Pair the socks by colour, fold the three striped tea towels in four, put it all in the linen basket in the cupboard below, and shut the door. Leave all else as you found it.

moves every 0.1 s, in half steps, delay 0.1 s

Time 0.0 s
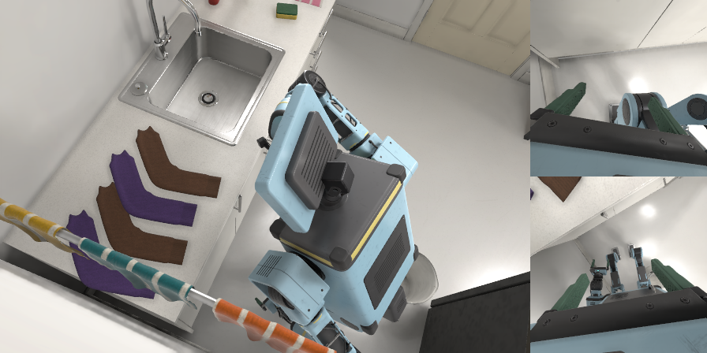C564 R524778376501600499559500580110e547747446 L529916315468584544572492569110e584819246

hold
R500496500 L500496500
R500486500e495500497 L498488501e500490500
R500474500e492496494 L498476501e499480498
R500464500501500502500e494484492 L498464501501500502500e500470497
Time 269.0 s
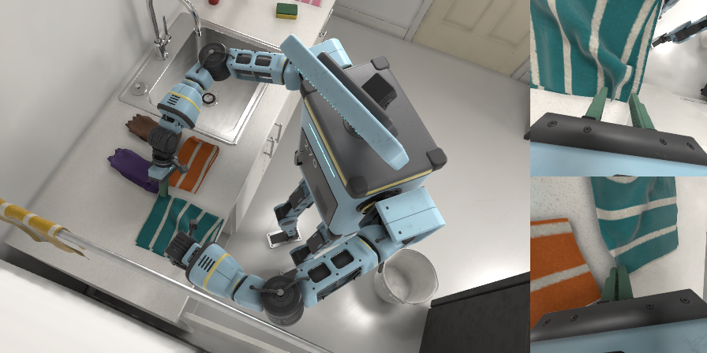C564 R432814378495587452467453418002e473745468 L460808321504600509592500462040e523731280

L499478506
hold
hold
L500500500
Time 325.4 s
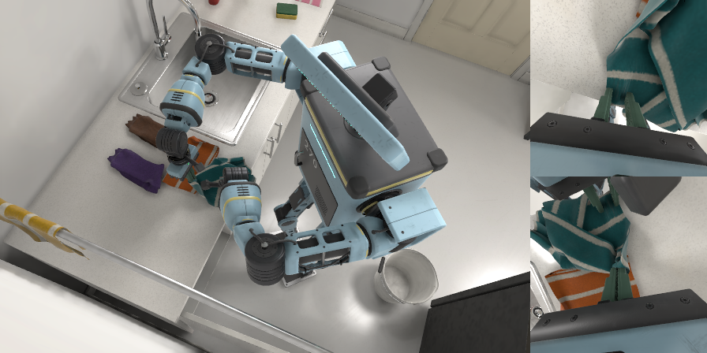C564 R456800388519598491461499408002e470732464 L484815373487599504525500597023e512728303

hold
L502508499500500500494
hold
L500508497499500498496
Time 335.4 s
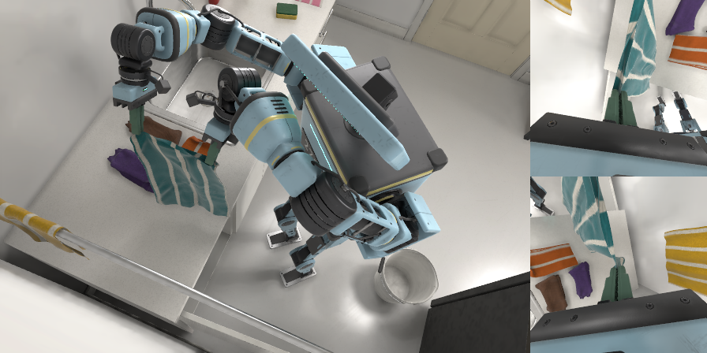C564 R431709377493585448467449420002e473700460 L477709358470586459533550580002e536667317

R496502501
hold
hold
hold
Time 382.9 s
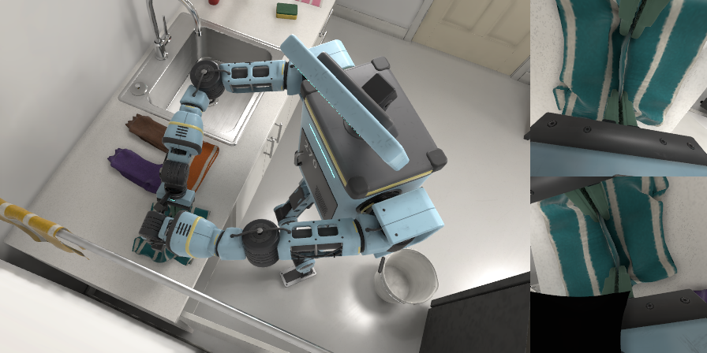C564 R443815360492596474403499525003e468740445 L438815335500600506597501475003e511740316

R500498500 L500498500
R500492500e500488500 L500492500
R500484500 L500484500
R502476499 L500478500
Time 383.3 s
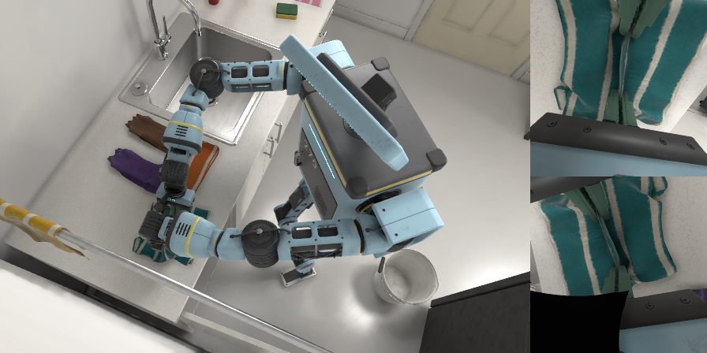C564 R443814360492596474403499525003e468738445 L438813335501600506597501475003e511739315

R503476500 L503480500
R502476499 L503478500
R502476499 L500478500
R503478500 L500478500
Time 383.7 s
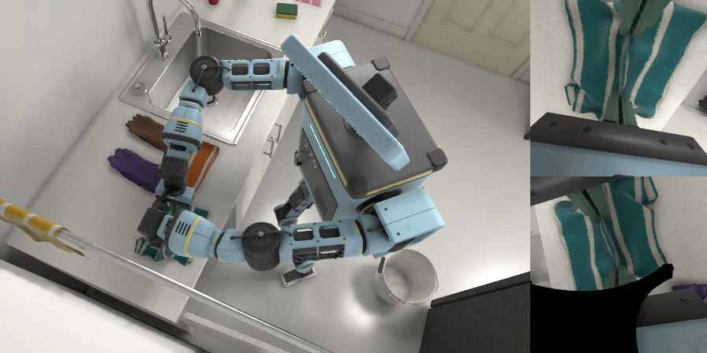C564 R444808360492596474403499525003e467736446 L438808335500600506597501475003e511736313

R501476502 L501478502
R500478500 L501480502
R500482500 L500484500
R500490500 L502490499
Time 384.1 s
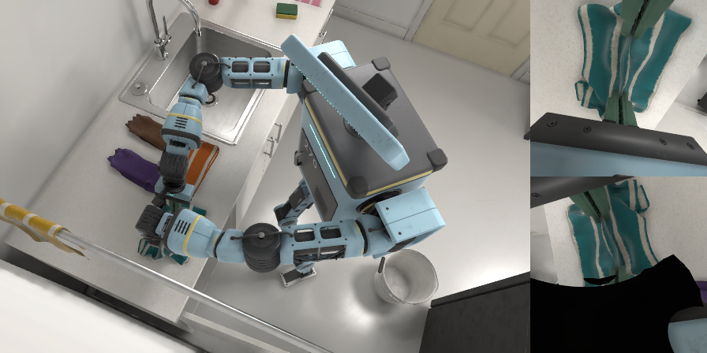C564 R444803360492596474403499525003e467734447 L438803335501600506597501475003e511733311

R500494500 L500496500
L500500500
hold
hold
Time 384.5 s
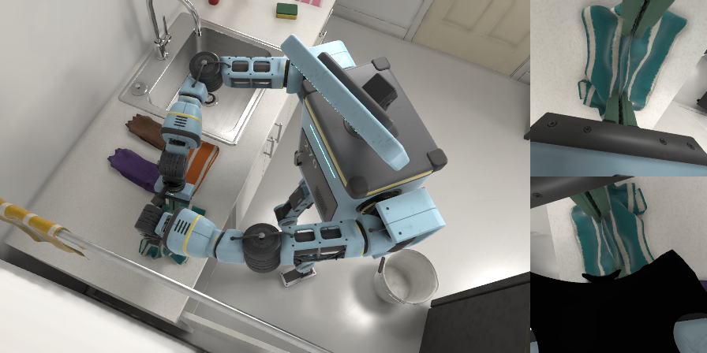C564 R444802360492596474403499525003e467733447 L438803335501600506597501475003e511733311

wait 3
R500492500 L500490500
R503480500 L503480500
R504468502 L504468502
R507464502e498476507 L507464502
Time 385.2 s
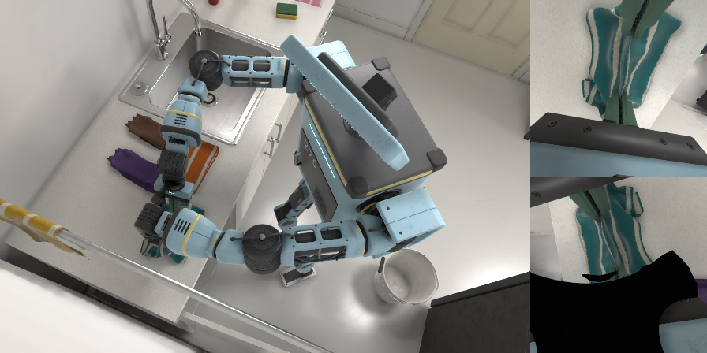C564 R444798360492596474403499525003e467731448 L439799335501600506597501475003e511730309

R508462504e499474508 L508462504
R511462504 L508462504
R509460505 L509460505
R512464505 L512464505e505468488
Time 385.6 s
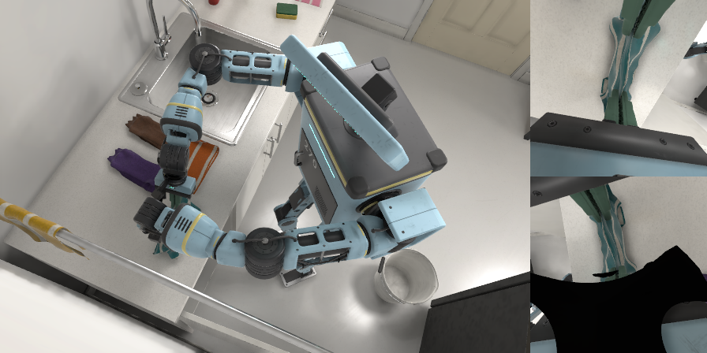C564 R446790361492596474403499525003e467726450 L441790336500600506597501475003e512724305

R514466507 L515466506
R516464507 L516464507
R518468509 L520466509
R520468509 L520468509
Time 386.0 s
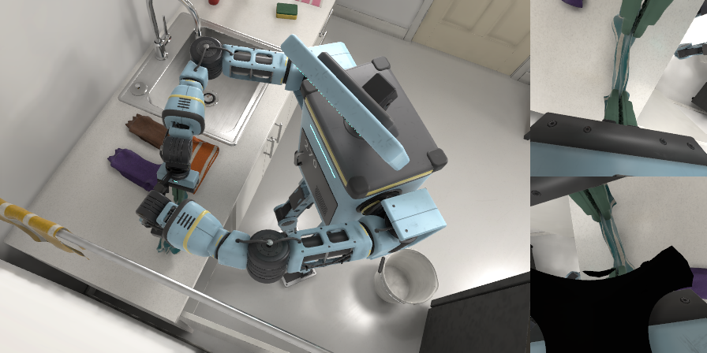C564 R450782362492596474403499525003e468722452 L444782337500600506597501475003e513718302

R518474509 L518474509
R514484507 L512484505
L505492503
R500498500
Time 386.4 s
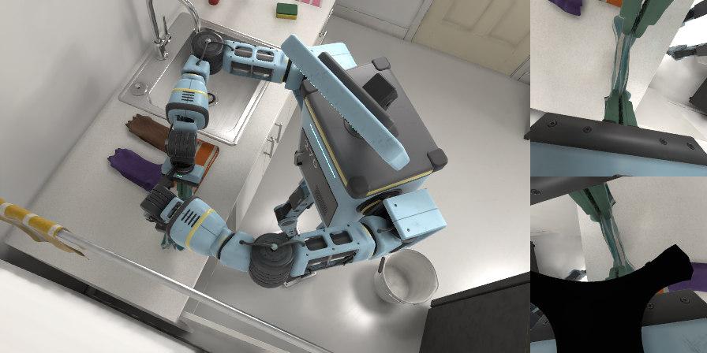C564 R453778364492596474403499526003e468721454 L447778339501600506597501475003e515715299

hold
hold
hold
hold
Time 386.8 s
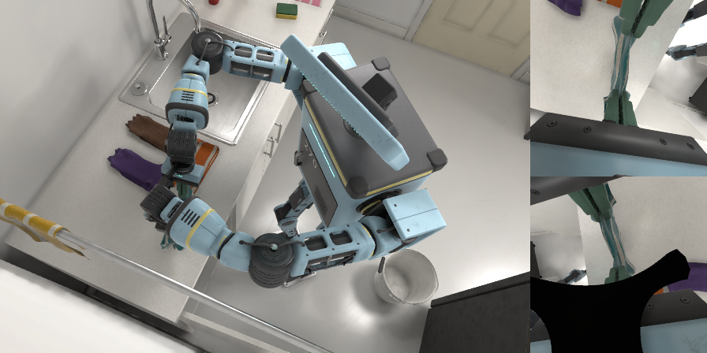C564 R452778364492596474403499525003e468721454 L447778339501600506597501475003e515715299

R500498500 L498500501
L497498500
R498498501
hold
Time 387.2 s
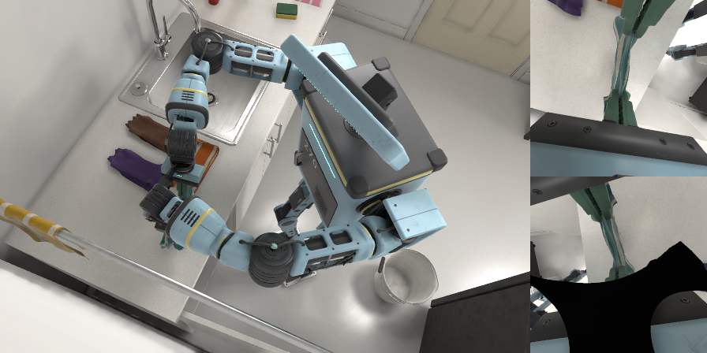C564 R452778364492596474403499525003e468720454 L447778339501600506597501475003e514715300

hold
R500500500
hold
hold
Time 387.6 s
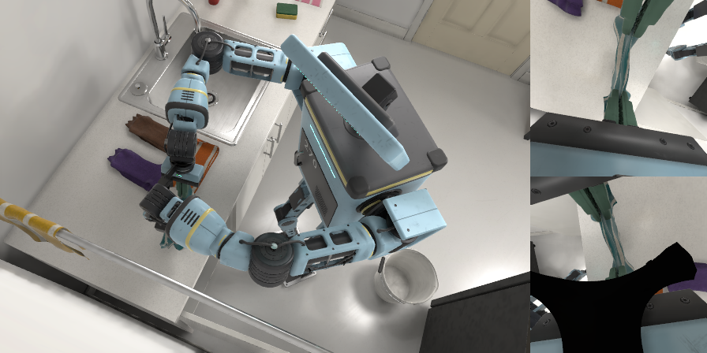C564 R452778364492596474403499525003e468720454 L447778339501600506597501475003e514715300

hold
hold
hold
hold
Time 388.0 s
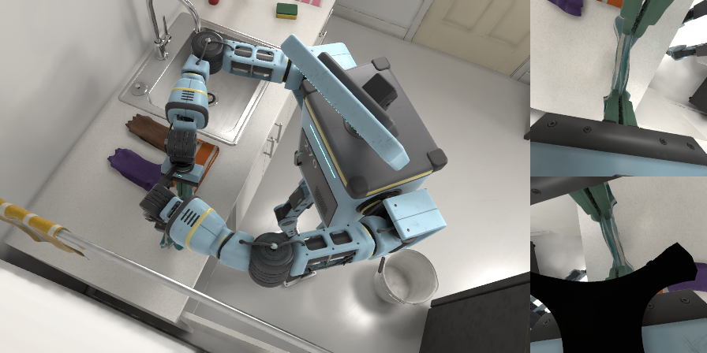C564 R452778364492596474403499525003e468720454 L447778339501600506597501475003e514715300

hold
hold
hold
hold
B500500497
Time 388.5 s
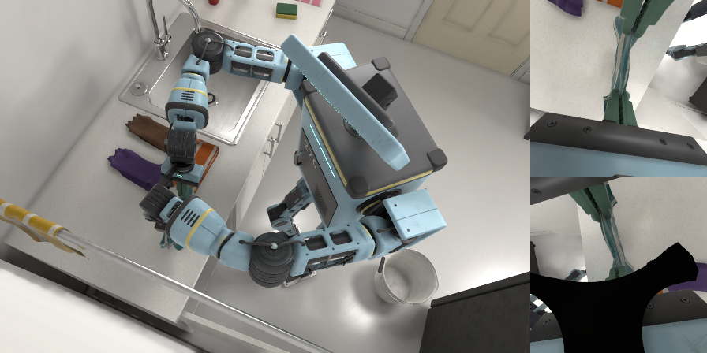C564 R452778364492596474403499525003e468720454 L447778339501600506597501475003e514715300

B498499487
B495498471
B493497456
B491497443
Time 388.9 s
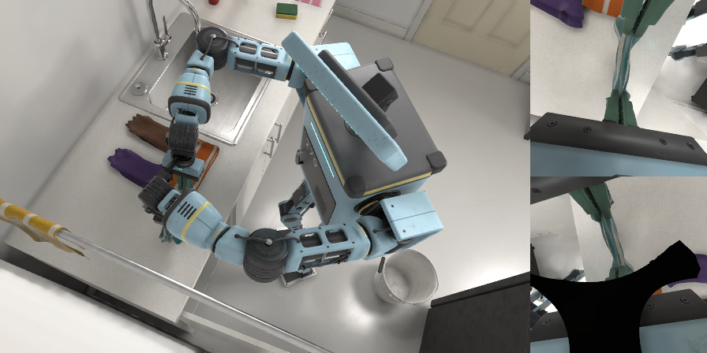C564 R452778374490596475406499533003e475720463 L445778350501600506595501468003e509715306

B490497435
B489496432
B490496434
B491497441
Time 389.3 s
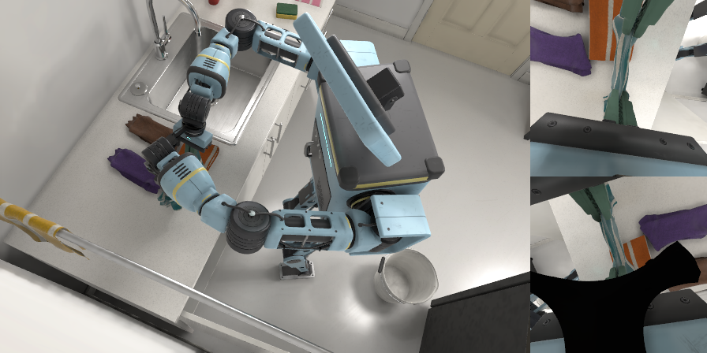C564 R457778402485596477414499551003e497720484 L445778379502600505586501449003e499715323

B492497452
B495498466
B498499482
hold
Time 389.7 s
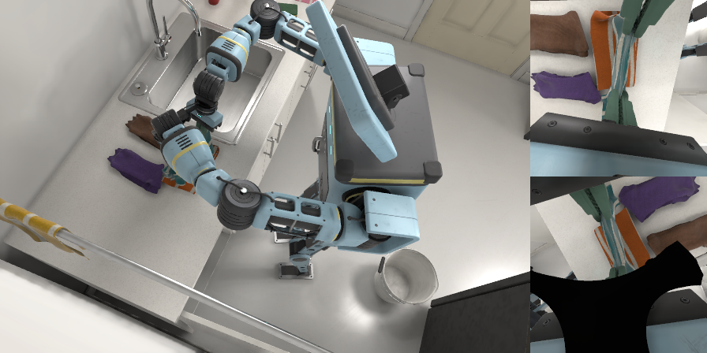C564 R462778416483596479420499560003e511720493 L447778395503600505580501440003e495715333

hold
hold
hold
hold
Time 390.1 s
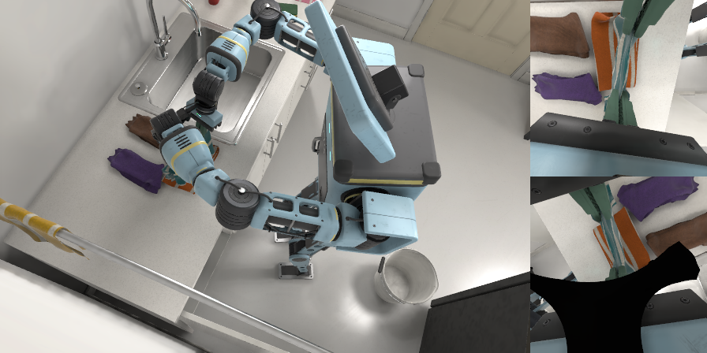C564 R461778415483596479420499560003e510720493 L447778394503600505580501440003e495715333

hold
hold
hold
hold
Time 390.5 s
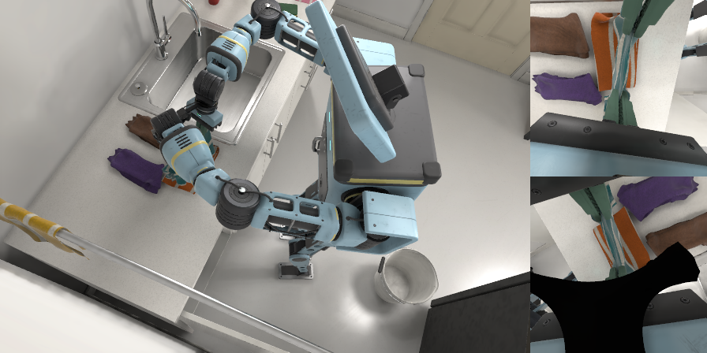C564 R461778416483596479420499560003e510720493 L447778394503600505580501440003e495715333

hold
hold
hold
hold
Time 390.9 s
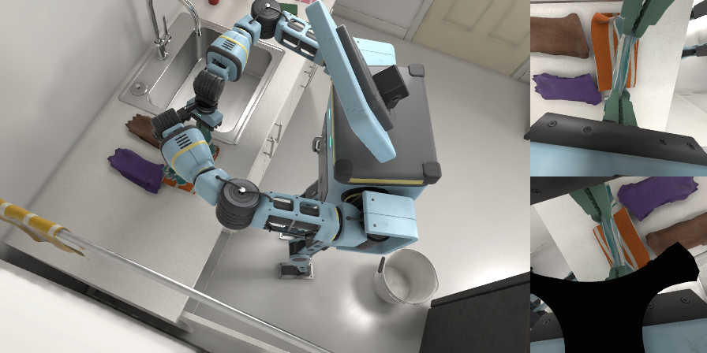C564 R462778416483596479420499560003e510720493 L447778395503600505580501440003e495715333

hold
R516488497501498504500 L519488495501498504500
R533488493502496506500 L539486491502496506500
R551492489502492506500 L558490483504492505500
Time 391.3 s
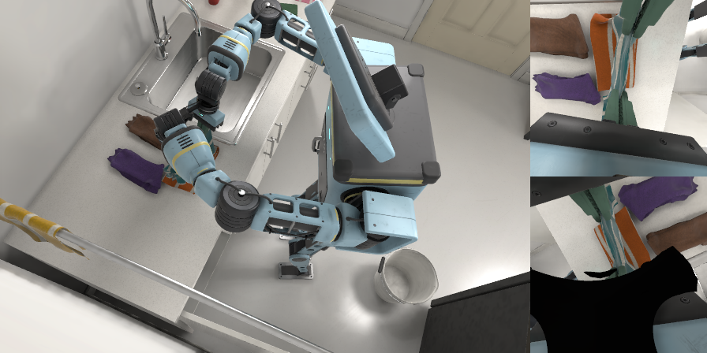C564 R465776415481596479419497559003e511719494 L451776394500600506581504442003e495712327

R562502488504490505500 L572502480505490503500e506474435
R567504487504490505500 L576504479504490505500e510472437
R565504488504490505500 L574502480504492505500e512476446
R564504486504490505500 L572502480505492503500e513478453
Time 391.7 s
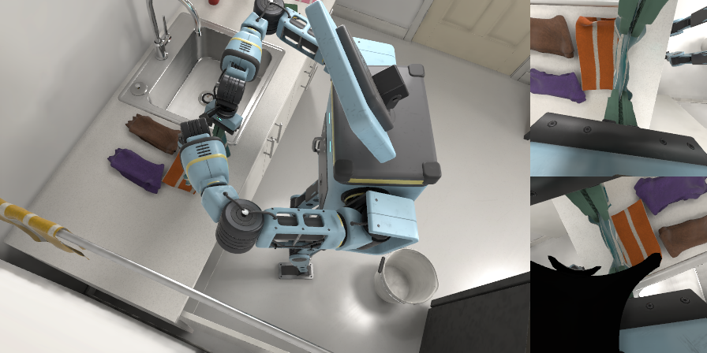C564 R479777412478596480415492553003e513718497 L467777389496599509585509448003e497706314

R563506485504490505500 L570504478504490505500
R561508483504490505500 L567504478504490505500
R561506483504490505500 L565504478504490505500
R561506483504490505500e493490485 L565504478504490505500
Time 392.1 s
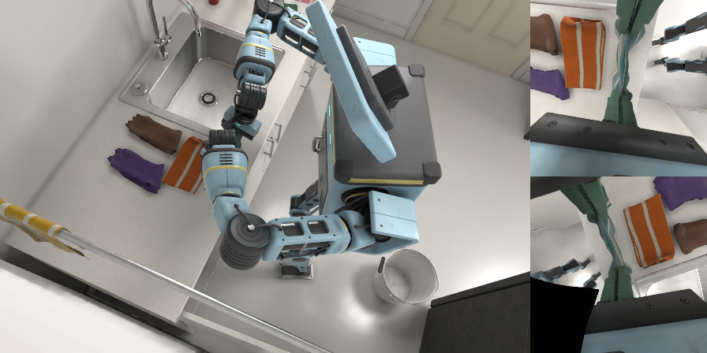C564 R492778408476595481412487546003e512718495 L482777385491599513588514455003e500702305

R560508482504490505500 L563506476503490503500
R559508480504490505500 L561506476503490503500
R560512479503490503500 L559510474503492503500e512486477
R565520475500494497500 L564520473500494497500e509492482
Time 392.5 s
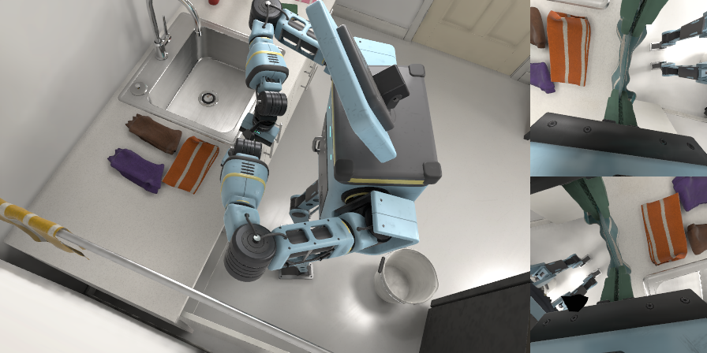C564 R505779404474594480409483539003e509717490 L496779380487598515591518461003e503699299

R566532474498498491500 L567530471496498493500
R555544478497500490500 L553544477494500489500
R540554485495500488500 L536554484495500488500
R521564493495500488500 L518564490495500488500
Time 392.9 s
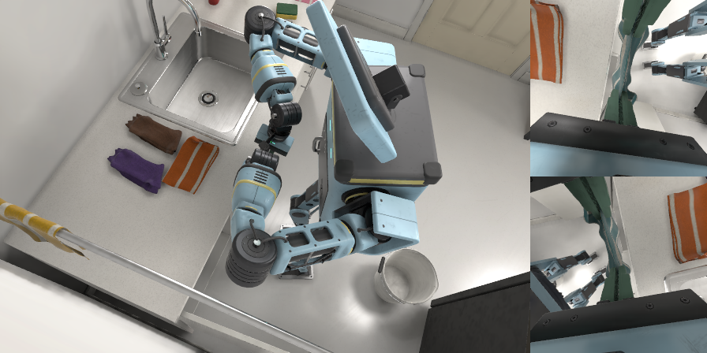C564 R517788399480595478408490538003e506724484 L508788375494599512592510462003e502703298

R504568499498500491500 L505566496495500491500
R498558501498500494500e502536506 L497558500496500495500e486532517
R497544503 L496542501497500497500e490522513
R497524503499500498500 L497524500e495512507
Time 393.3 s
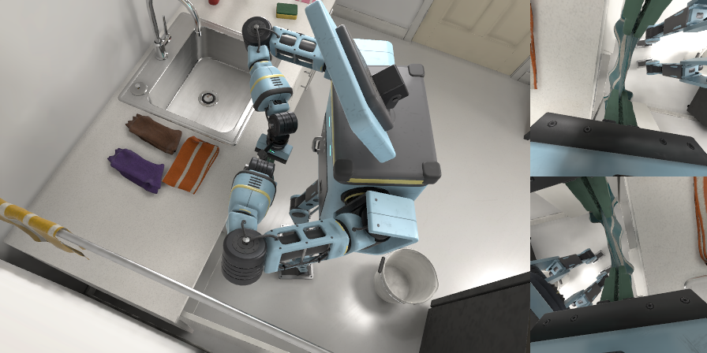C564 R518801398485596476408495538003e506732484 L508800375499600510592504462003e499711301

hold
R498502501
hold
hold
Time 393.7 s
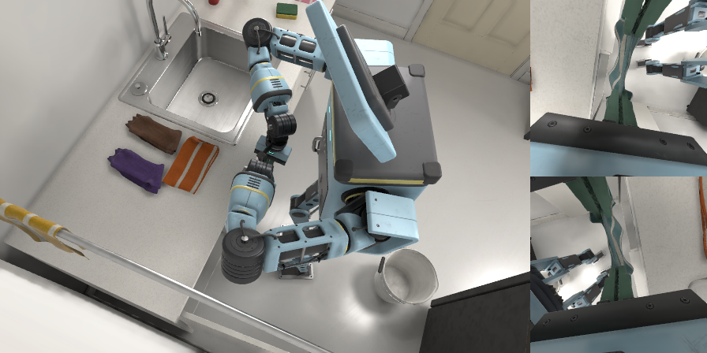C564 R518801398485596475408495538003e506733485 L508801375499600510592504462003e499711301

hold
hold
hold
hold
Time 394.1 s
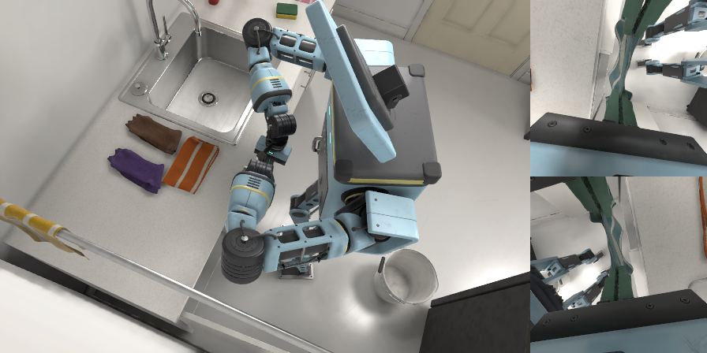C564 R518801398485596475408495538003e506733485 L508801375499600510592504462003e499711301

hold
hold
hold
hold
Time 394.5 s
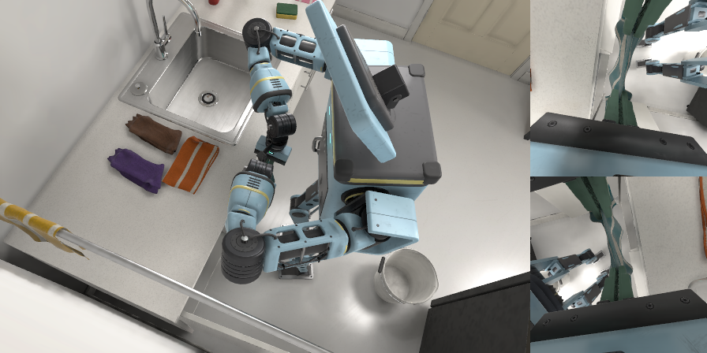C564 R518801398485596475408495538003e506733485 L508801375499600510592504462003e499711301

hold
R489504506502500499500 L490504503
R479510509 L478510508
R467516514500500497500 L468514511499500498500
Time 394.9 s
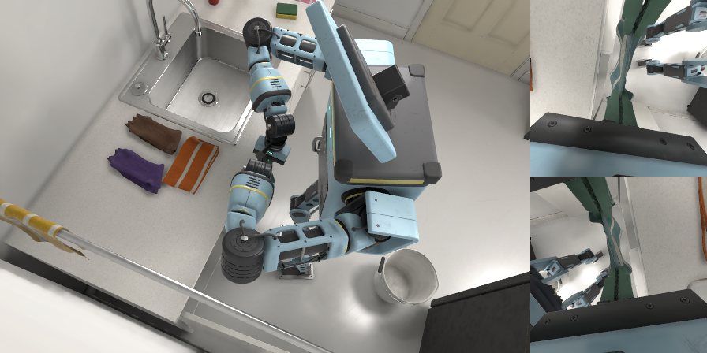C564 R516802399486596476408496538003e507733486 L506802375499600509592504462003e498712302

R462518516 L460518515497500497500
R457518517499500498500 L459518516
R456516518497500497500 L457516517499500498500
R456514518 L457514517500500497500
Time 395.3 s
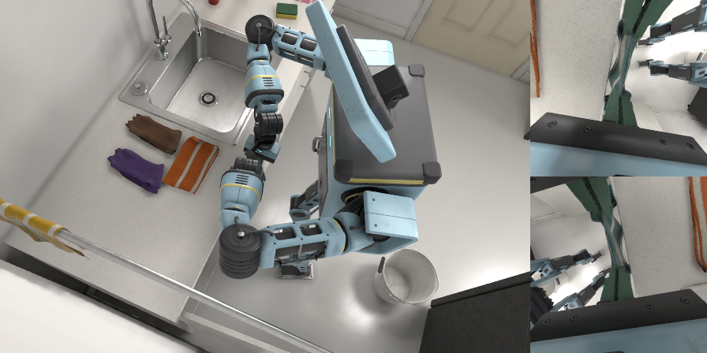C564 R507806403488596475407498538003e509734491 L498806379501600508592502462003e497716305

R456512518 L457514517
R456510518 L457512517
R456508518 L457508517e495506522
R456508518 L456506516
